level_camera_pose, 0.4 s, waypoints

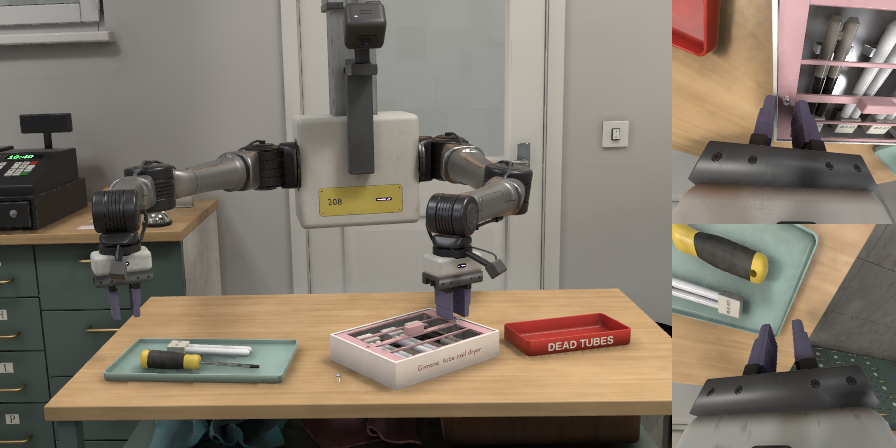R -378 401 1322, 0 100 0, -92 0 -39, 22. L 194 434 1366, 0 100 0, -88 0 -47, 23. Base. Camera 496, -1 19 98, 100 3 0
R405600581500600500408500461022 L549609592500600500412500453023 B500500500

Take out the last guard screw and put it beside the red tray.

L548609592500600500412500453020
